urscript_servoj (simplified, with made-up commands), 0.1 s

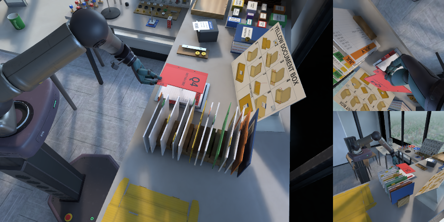R joints -29 70 39 91 74 -76 126, 509 320 132, 98 -17 -7, -10 -20 -97, 0, tips 14 42 124, 20 54 125, 6 53 125, -10 40 58, -20 38 54. Torso joints 891. Base. Camera 589 -329 882, -4 54 -84, 100 5 -2
servoj([-0.5004, 1.2255, 0.6762, 1.5939, 1.2894, -1.3271, 2.1972])
rq_move(255)
set_thumb([0.014, 0.042, 0.124])
set_index([0.020, 0.054, 0.125])
set_middle([0.006, 0.053, 0.125])
set_ring([-0.010, 0.040, 0.058])
set_little([-0.020, 0.038, 0.054])
set_torso([0.891])
set_base([0.000, 0.000, 0.0000])

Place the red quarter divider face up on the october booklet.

servoj([-0.5073, 1.2454, 0.6666, 1.5853, 1.2767, -1.3238, 2.2119])
set_thumb([0.020, 0.078, 0.103])
set_index([0.020, 0.036, 0.116])
set_middle([0.005, 0.034, 0.113])
